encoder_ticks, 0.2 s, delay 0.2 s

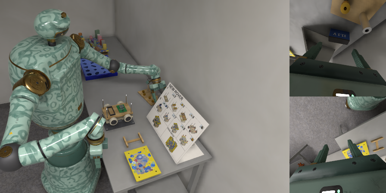R joints 45 73 -39 121 121 -121 68, 377 -366 223, 1 0 -100, -26 97 0, 62. L joints 47 27 -21 59 80 -85 -21, 625 311 88, 36 -36 -86, 70 71 0, 96. Torso joints 367. Base. Camera 606 -930 1008, -6 80 -59, 99 12 6
2555,2876,1608,3430,3419,673,2822,62,2577,2361,1814,2716,2958,1077,1807,96,367,0,0,2048

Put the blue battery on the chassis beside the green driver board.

2555,2876,1608,3430,3420,673,2822,62,2579,2336,1810,2650,2926,1139,1760,96,366,0,0,2048
